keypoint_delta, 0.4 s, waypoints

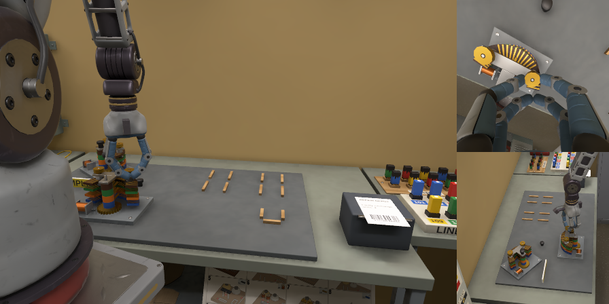R -232 273 690, 0 100 -1, 93 0 36, 19, tips 18 -18 147, 18 17 146, -18 7 142, -18 -7 142. Base. Camera 388, 0 31 95, 100 -1 0

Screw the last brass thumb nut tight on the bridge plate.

R484500501515500530484500473t501510497i499489497m500500501r500500501 B500500501
